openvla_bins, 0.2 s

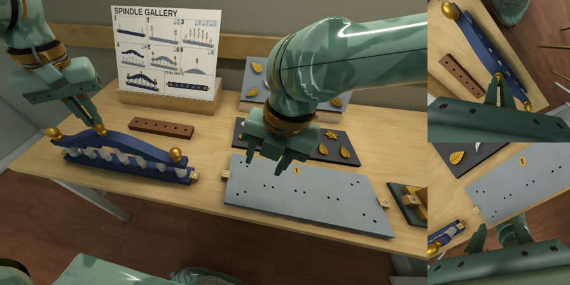R 110 46 338, 0 64 77, 89 35 -30, 54. L -281 -54 357, 0 65 76, -88 36 -31, 8. Base. Head 13 50. Camera 451, 0 -64 -76

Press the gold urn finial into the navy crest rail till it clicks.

128 128 128 128 128 128 124 128 128 128 128 128 128 79 128 128 128 128 128
